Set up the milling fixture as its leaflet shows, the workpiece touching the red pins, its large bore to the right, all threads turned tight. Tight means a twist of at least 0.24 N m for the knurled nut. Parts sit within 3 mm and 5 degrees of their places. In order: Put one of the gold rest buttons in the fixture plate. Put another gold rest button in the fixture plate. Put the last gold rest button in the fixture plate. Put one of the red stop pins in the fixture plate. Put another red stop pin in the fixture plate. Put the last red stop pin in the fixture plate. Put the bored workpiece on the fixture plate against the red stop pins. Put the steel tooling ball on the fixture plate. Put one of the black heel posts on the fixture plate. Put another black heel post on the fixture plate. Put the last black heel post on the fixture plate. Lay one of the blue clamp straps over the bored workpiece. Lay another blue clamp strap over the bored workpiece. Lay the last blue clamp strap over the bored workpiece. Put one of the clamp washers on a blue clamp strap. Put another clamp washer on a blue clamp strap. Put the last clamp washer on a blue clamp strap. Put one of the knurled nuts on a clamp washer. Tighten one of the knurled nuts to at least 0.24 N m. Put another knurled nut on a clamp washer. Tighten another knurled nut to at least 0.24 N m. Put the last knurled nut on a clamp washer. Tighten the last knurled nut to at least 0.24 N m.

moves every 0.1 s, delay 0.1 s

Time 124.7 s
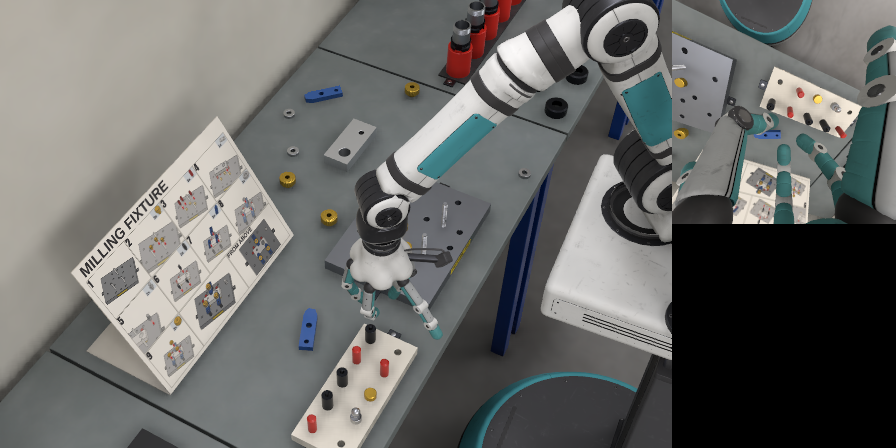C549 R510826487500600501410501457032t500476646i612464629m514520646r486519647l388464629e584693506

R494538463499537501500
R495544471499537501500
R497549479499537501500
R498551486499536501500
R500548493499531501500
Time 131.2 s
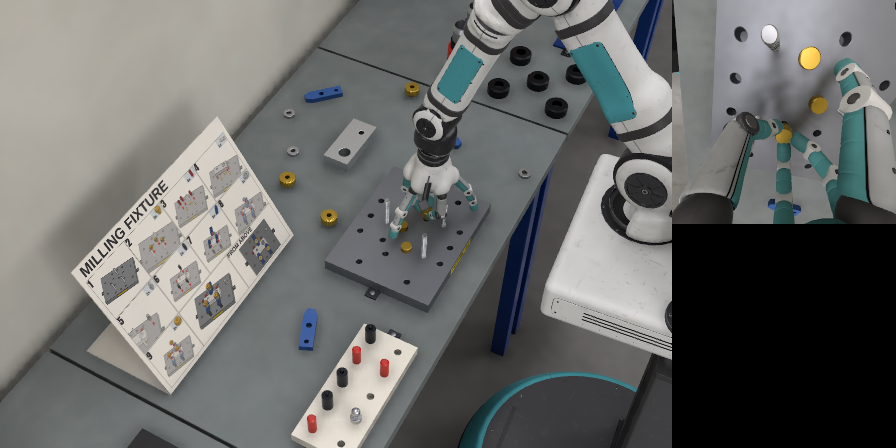C549 R537860569498600500460499592016t500485645i589471645m509513646r490513645l411471645e574705545

R501504500500500500500
R501504500m488483487r512486490
R501504500
R501503500
R501503500
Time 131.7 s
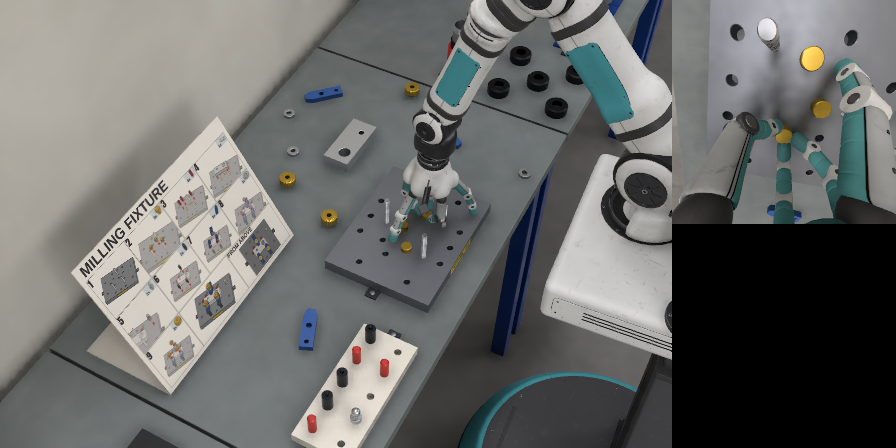C549 R537862569497600499460500592016t500485645i589471645m509513646r490513645l411471645e573706547

R501503500
hold
hold
R501499500
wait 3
Rt500513493m492489493r507491494
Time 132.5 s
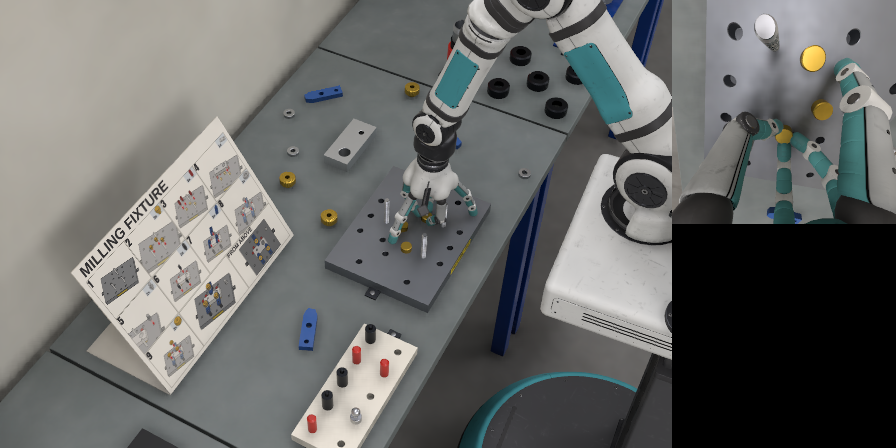C549 R537863569497600499460499592016t500484645i589471645m509513646r490513646l411471645e572707547

Rt500502499m499498499r501498499
Rt500499500m500501500r500501500
R501500500r500501500
Rt500499499m500500499
Rm500500499r499501499
Rt500496500m502503500r497503500
Rt500496500m503504500r497504500
Rt500497500r498503500
Rm501501500r499501500
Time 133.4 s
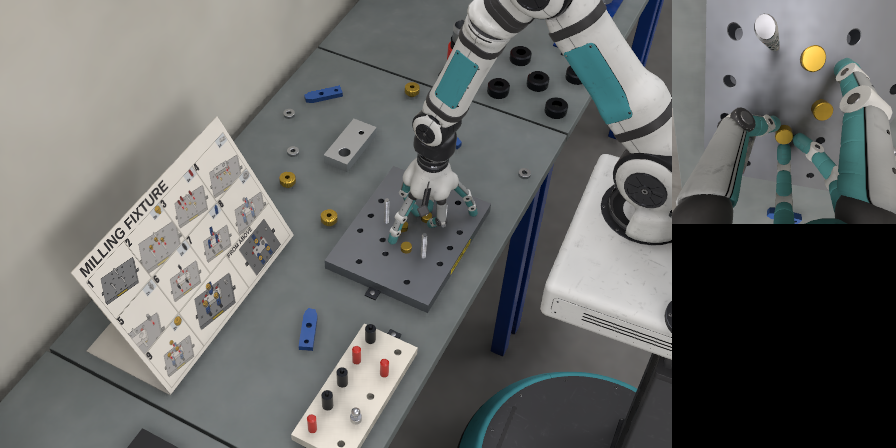C549 R537863569497600499460500592026t500479645i589471645m512517646r488517646l411471645e572707547

R501497500t500501500
R501493500500500499500
R501485499500499498500t500500502i524492484m500499501r500500501l476492484
R500471495501497498500t500500501i523493485m499498499r501499500l477492485
R498462488501494499500t500498501i520494486m501500501r499501501l480493486
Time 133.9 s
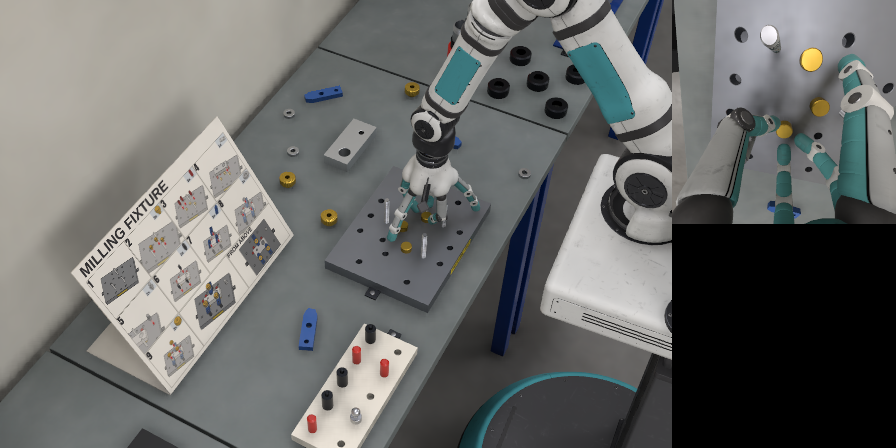C549 R537859569499600500459500591028t500479646i600467640m513518646r487518646l401468640e574705545

R495462475500493500500t500499500m500500501r500499500
R491468464499492500500t500500501m500501500
R489476457499492500500t500501500
R488485453500492500500
R488491450500492500500
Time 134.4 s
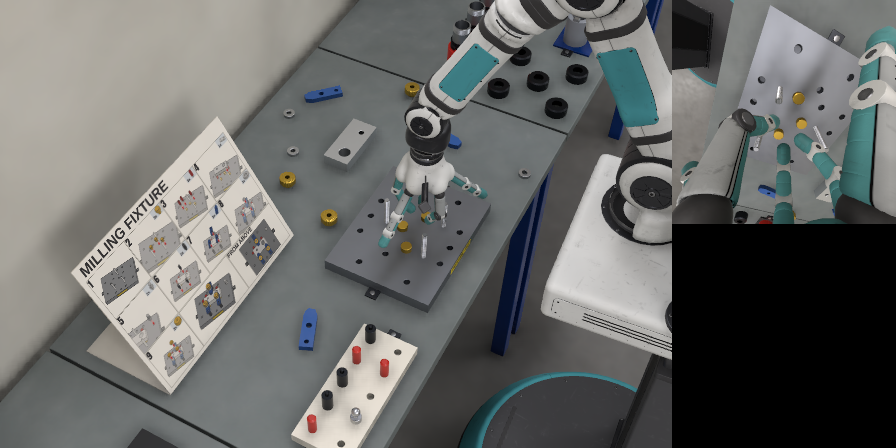C549 R532842552500600500447500585027t500478647i612464630m512518646r487517646l388463630e584695531

R488496449499492500500m500500501
R488498450499492500500
R487499450499492500500
R487500450499492500500
R488500449499492500500
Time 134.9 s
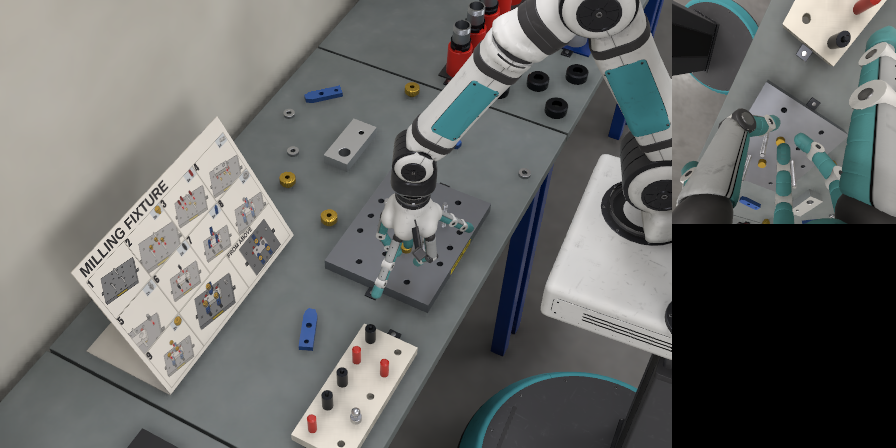C549 R524840524500600501435499576027t500479647i612464630m512518647r487517646l388463630e582693519

R488500449499492501500
R488500450499492501500
R488501450499492500500
R487504450499492500500
R488511452499492500500
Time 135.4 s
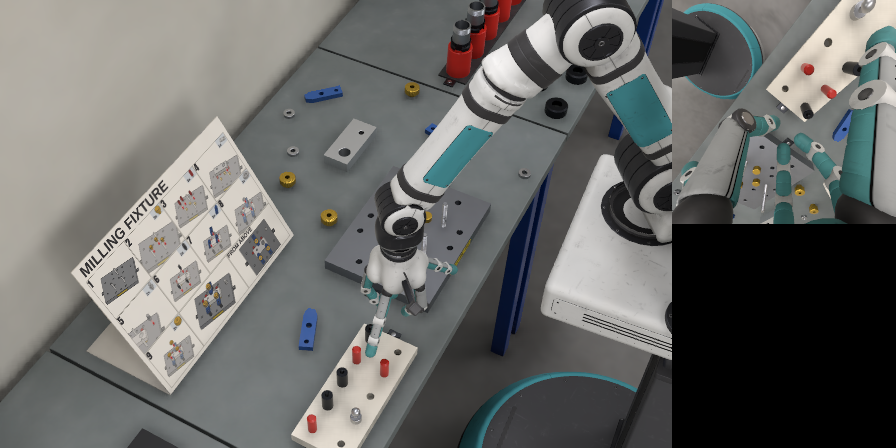C549 R517841496500600501424499565027t500479647i612464630m512518647r487517646l388463630e578696507

R490520459499492500500
R493531471499493500500
R496536484499495501500
R499530495499497501500
R501520500
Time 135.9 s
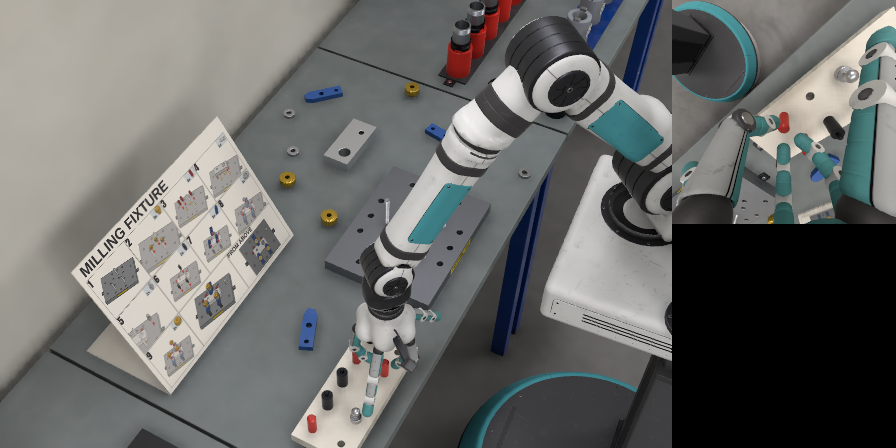C549 R512855480500600501417500556027t500479647i612464630m512518647r487517646l388463630e566705497

R501511501
R501505500
hold
hold
R502499501
hold
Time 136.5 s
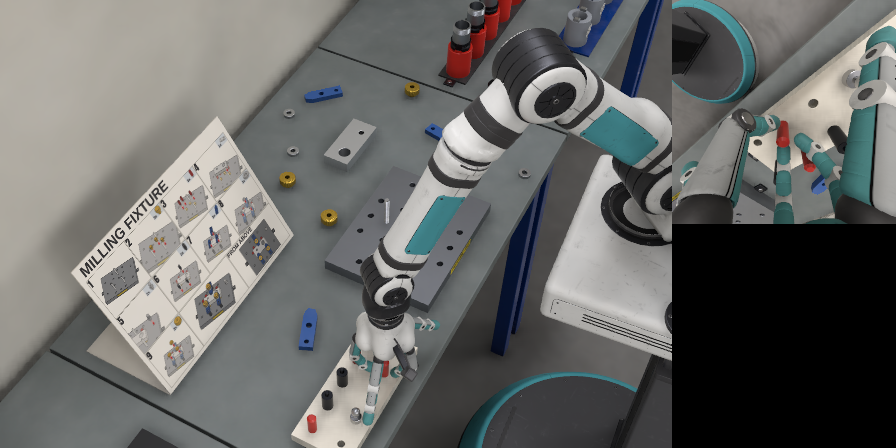C549 R512860480500600500417500555027t500479647i612464630m512518647r487517646l388463630e562709495

R501499501
R501499502
R501499503t500503500m498497500r501499501
Rt500505500m497495500r503496501
Rr505493500
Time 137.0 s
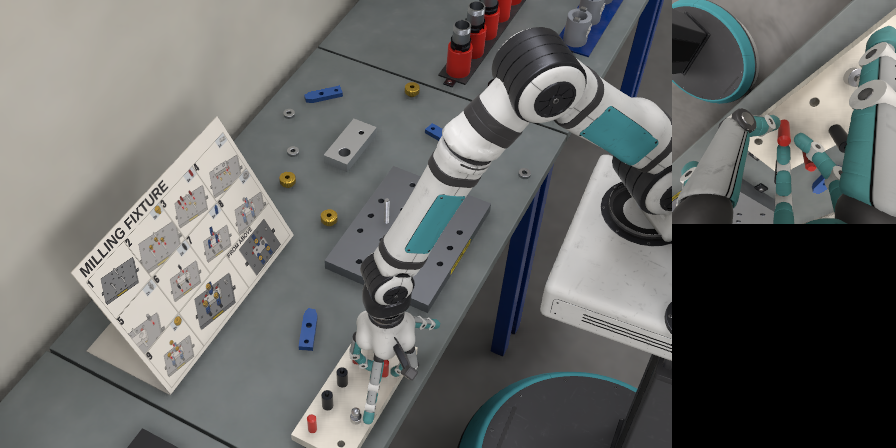C549 R512860480500600500417500555026t500479647i612464630m512517647r487517646l388463630e562709496

Rt500505500m497495500r504496500
Rt500505500m497495499r504495499
Rt500502499m499498499r501499499
Rt500508495i499500501m495493495r505493496l501500501
Rt500515490i496501504m491488491r509488492l504501504
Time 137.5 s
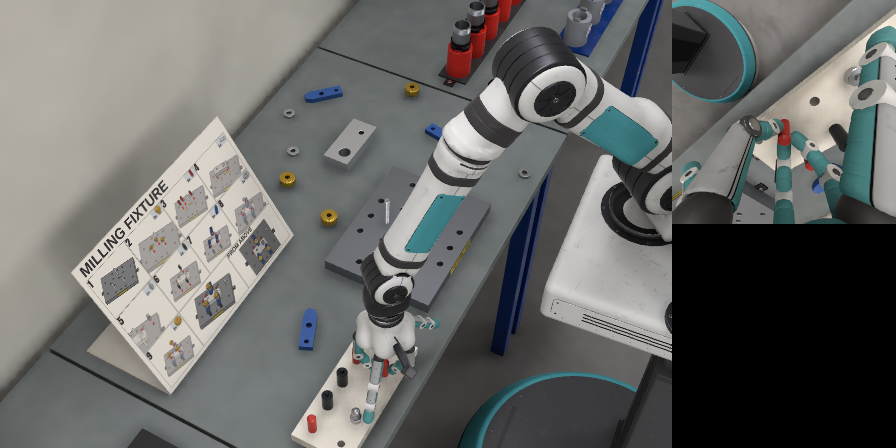C549 R512860481500600500417500555013t500485647i612464630m509512647r491512647l388463630e562709496

R501497500t500518488i493502506m490486489r510486490l507503506
R501492500t500519488i493502506m489485489r510486489l507503506
R501485501t500514491i494502505m492488492r508489492l506502505
R502477503t500513492i494502505m493489493r508490493l506502505
R502471510t500514491i494502504m492488492r508490492l506502504
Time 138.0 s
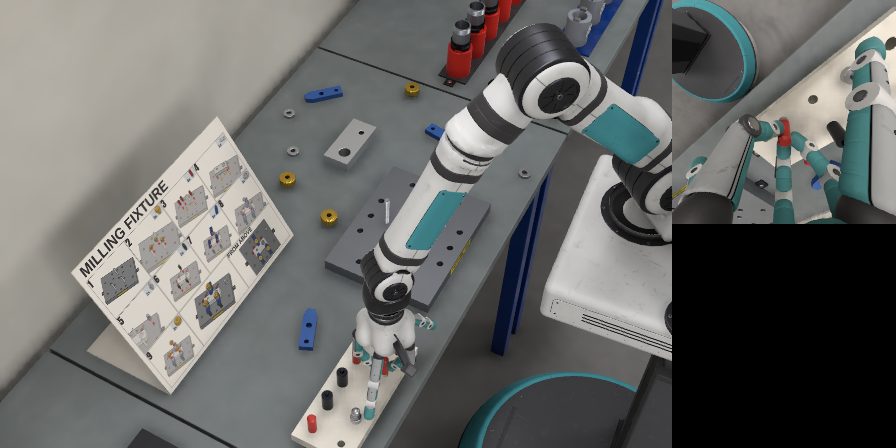C549 R512857481500600500417500555010t500487645i605466636m508511646r492510646l395466636e564707496

R502468525t500517489m491486490r509488491l505502504
R502472539t500519487m489485488r510486489l503501502
R503482548t500520487i496501503m489484488r511486489l504501502
R503492551i494502503r511485488l501500500
R503497553i495501503
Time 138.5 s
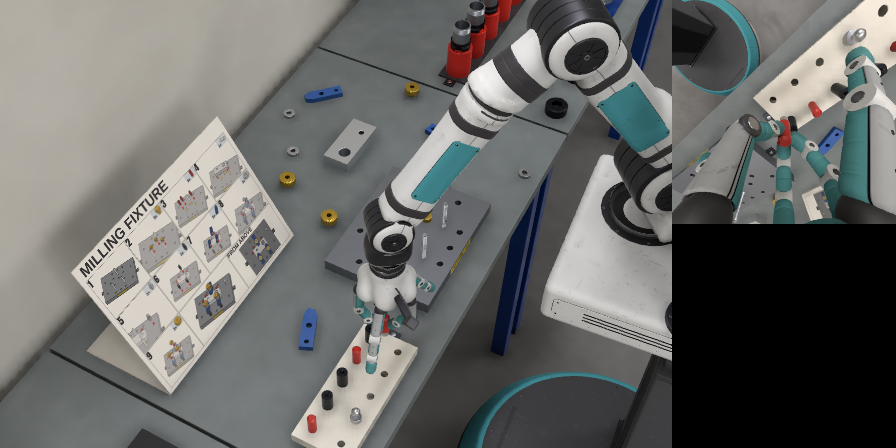C549 R513843496499600500417500555010t500487645i599468640m508511646r493510646l402468641e573699506

R503499553i499500500
R503499553i498501501
R503499553500499500500
R503499554
R503503553i497501501
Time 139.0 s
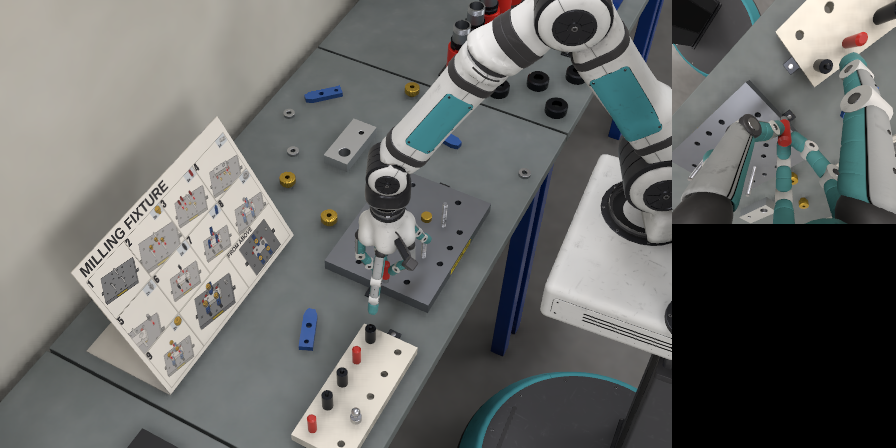C549 R514843524500600499416500555010t500487645i594470643m508511646r493510646l406469644e574698519

R503511549
R502518540
R502522523i498500501
R501520509
R501513502501500500500
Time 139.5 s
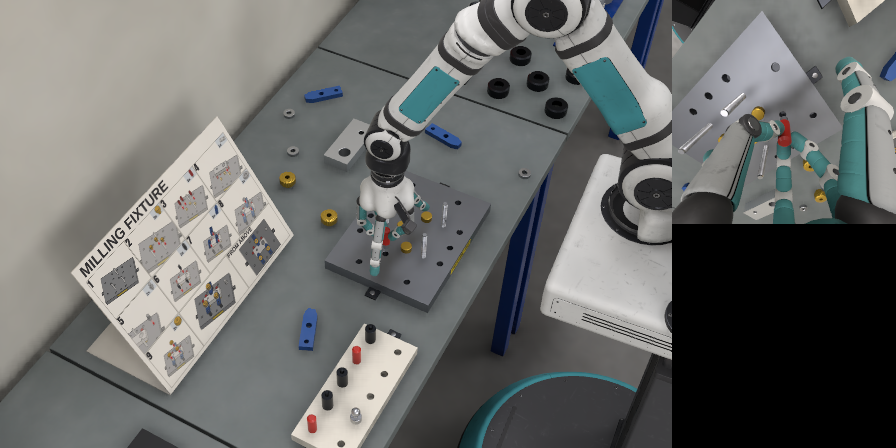C549 R515850547500600499416501554010t500487645i590471645m508511646r493510646l406469644e570703530

R501505501
hold
hold
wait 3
R502500501501500501500
hold
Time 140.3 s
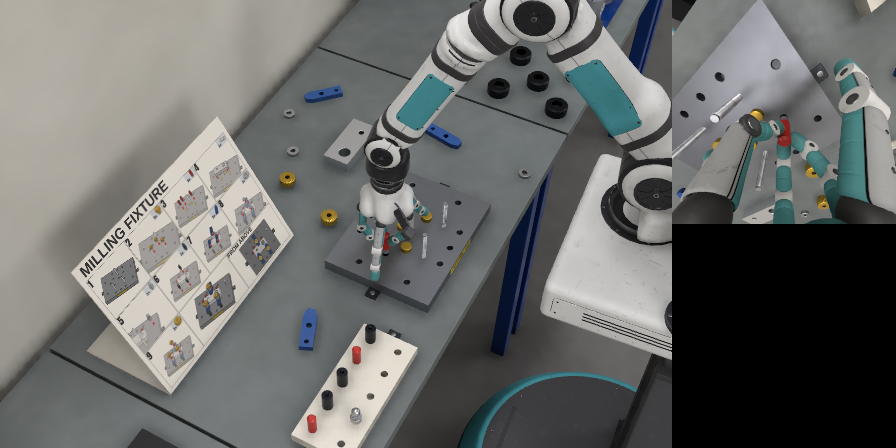C549 R515854547500600500416500554010t500487645i589471645m508511646r493510646l406469644e567705531

R502501501501500502500
R502503501
R502504501m490483488r512486488
R501504501
R501504501
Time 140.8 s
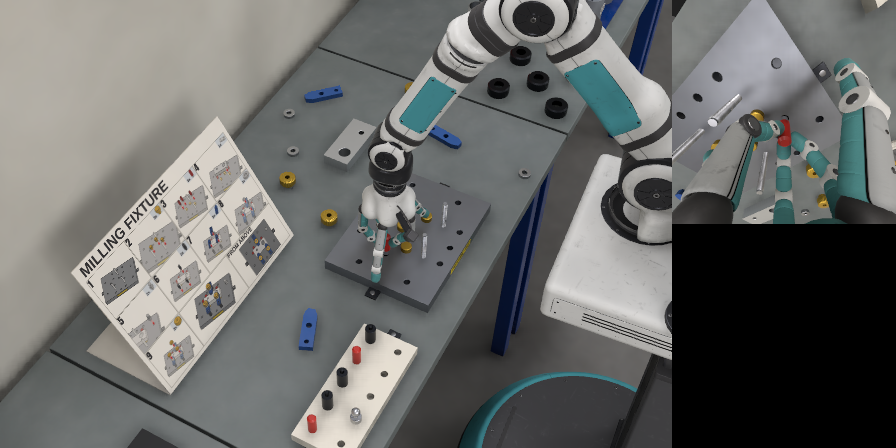C549 R516855548498600501416498554010t500487645i589471645m508511646r493510646l406469644e567705531

R501504500
R501504500
R501504500
R502504501
R502504501
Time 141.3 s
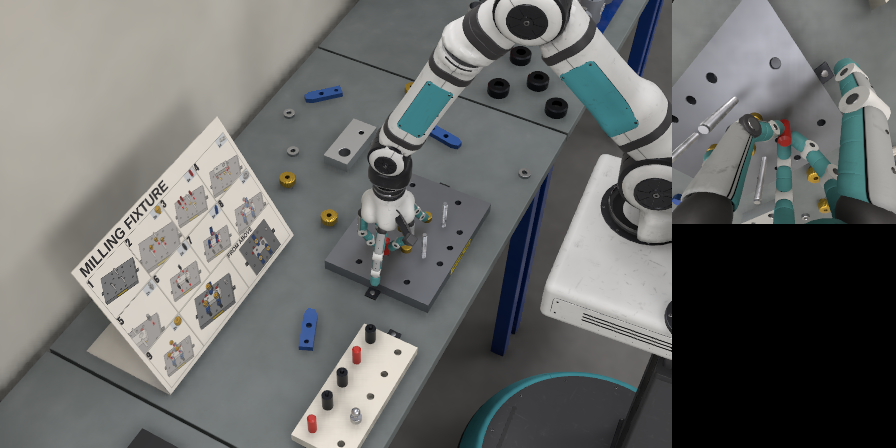C549 R516858548498600501416498554010t500487645i589471645m508511646r493510645l406469644e565707532

R501503501
R501501500
hold
hold
R501499501
hold
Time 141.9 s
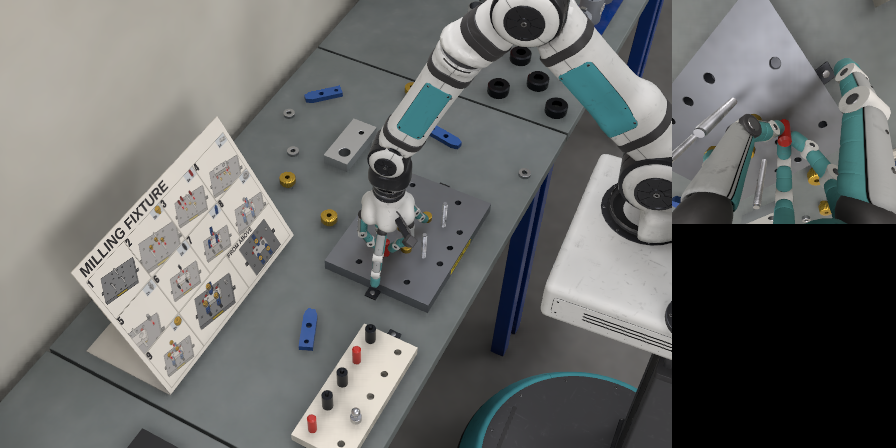C549 R516859548498600501416498554010t500487645i589471645m508511646r493510645l406469644e564707532

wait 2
Rt500518488m490485489r510487490l496499497
Rt500509495m495493496r505494496l498499499
Rt500499500m500500501r500500501l499500500
Rm500501500r500501500
Rm501501499r500501499
Rt500500499r500501499
Rt500498500i504499498m502502500r498502500l497499498
Rt500495500m503504500r496505500
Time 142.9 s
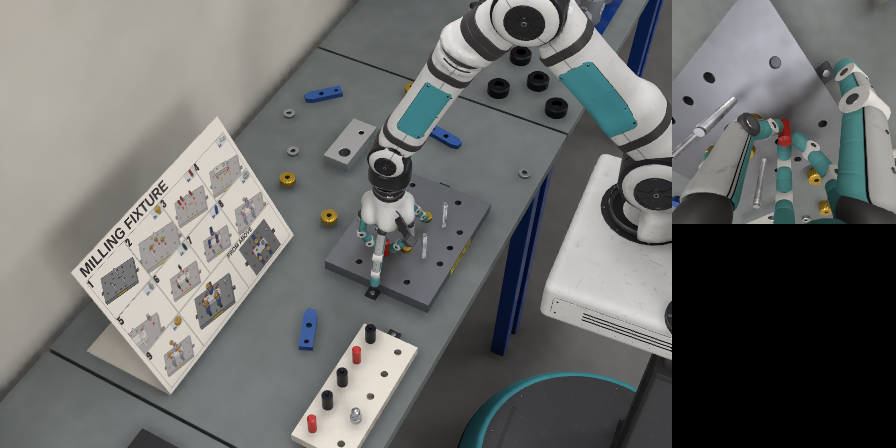C549 R516859548498600501416498554014t500485646i589471645m509512646r492512646l405469643e564707532

Rt500495500r497504500
Rt500497500i508497495l494498496
R501499500t500499501i513496492r498502501l490497493
R501496500i513496492l488496491
R501492500499500498500t500499501i512496491m500501501
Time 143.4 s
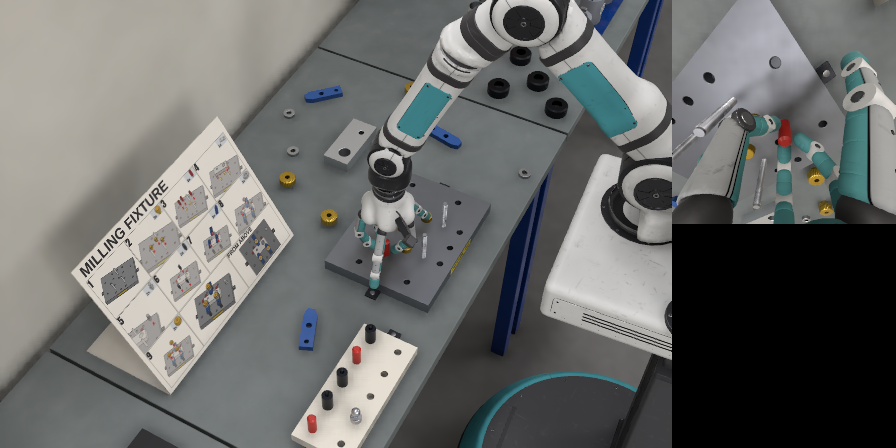C549 R516859548498600501416498554024t500480646i598468641m512516646r489516646l399467639e564707532

R500481497i509497493r499501500l493497494
R497470493i506498494r499501500
R491471480i504499496l497499497
R484482465
R480492456i502500499l498500498
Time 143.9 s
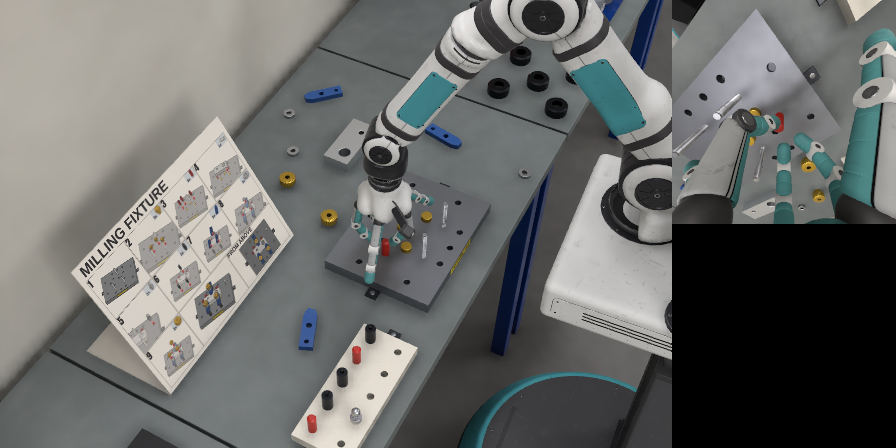C549 R513849544500600500416499554026t500479647i611464631m512517647r487517646l389464631e570702528

R480498453l497499497
R485499452
R487499451
R491499451l497499497
R493499450499499500500
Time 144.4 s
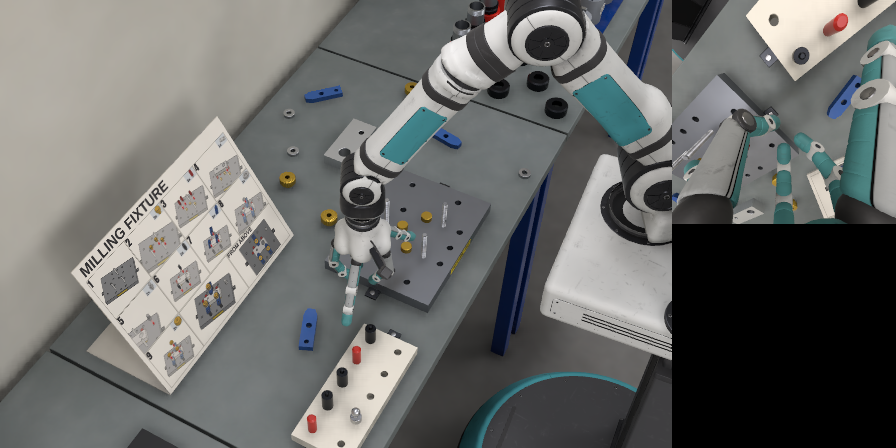C549 R503847518500600501416500555027t500479647i613464629m512517647r487517646l389464631e566704516

R496500450
R498501450
R501511457
R501523469
R502526483
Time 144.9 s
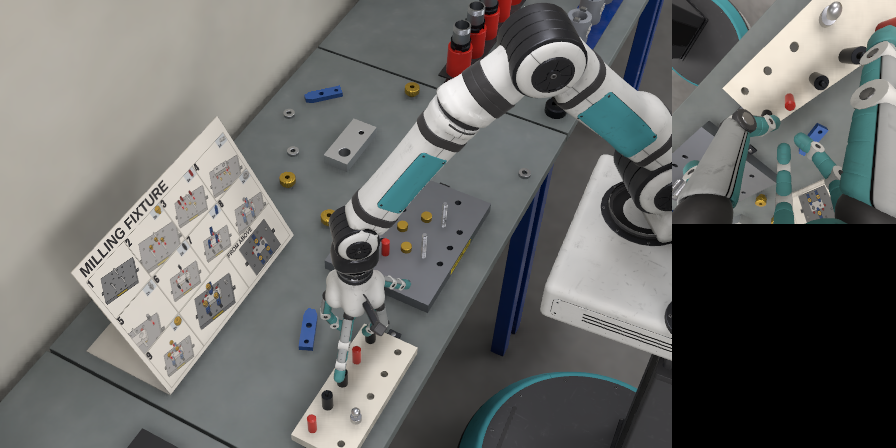C549 R500849492500600501416500554027t500479647i613464629m512517647r487517646l389464631e563707503

R501522494
R501514500
R502508501
R502503501
hold
